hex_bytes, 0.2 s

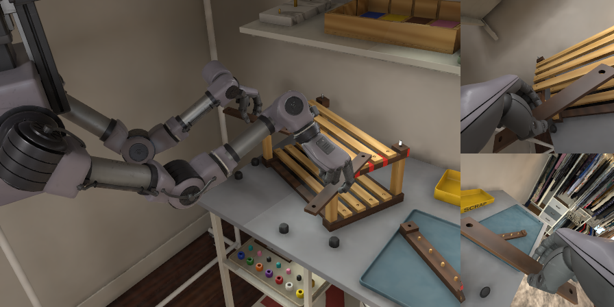R 190 656 850, 6 100 1, 74 -3 -67, 26, tips 14 26 124, 22 67 125, 5 67 125, -12 43 55, -28 40 51. L 0 676 1275, 6 100 3, -67 6 -74, 26, tips 15 -26 124, 22 -67 125, 5 -67 125, -12 -43 55, -28 -40 51. Base. Camera 924, -6 54 84, 99 11 0

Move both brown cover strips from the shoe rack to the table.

7DD7B47E7815807681E0D80080080080080080080080080080080080080080080075487C8327ED83A8CBE1A8008008008008008008008008008008008008008008007FC7FF800
